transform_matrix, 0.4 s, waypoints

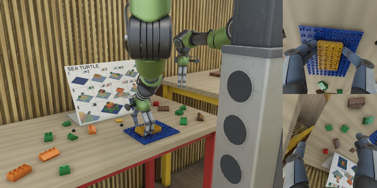R 589 -215 161, 0 0 -100, -80 60 0, 126, tips 0 -75 146, 12 74 147, -12 74 147. L 388 113 27, -3 0 -100, 98 20 -3, 59, tips 0 38 144, 12 -38 146, -12 -38 146. Base. Camera -451 475 438, 88 -38 -27, -40 -92 -1
right matrix: -0.602 -0.798 -0.002 0.589 -0.798 0.602 0.000 -0.215 0.002 0.002 -1.000 0.161; gripper: 0.126; thumb: 0.000 -0.075 0.146; index: 0.012 0.074 0.147; middle: -0.012 0.074 0.147
left matrix: -0.200 0.979 -0.026 0.388 0.980 0.200 -0.004 0.113 0.001 -0.027 -1.000 0.027; gripper: 0.059; thumb: 0.000 0.038 0.144; index: 0.012 -0.038 0.146; middle: -0.012 -0.038 0.146
base: 0.000 0.000 0.000

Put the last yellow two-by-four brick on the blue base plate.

right matrix: -0.603 -0.798 0.000 0.589 -0.798 0.603 0.001 -0.215 -0.001 0.000 -1.000 0.162
left matrix: -0.201 0.979 -0.014 0.398 0.980 0.201 -0.005 0.145 -0.002 -0.015 -1.000 0.056; gripper: 0.073; thumb: 0.000 0.047 0.145; index: 0.012 -0.046 0.146; middle: -0.012 -0.046 0.146
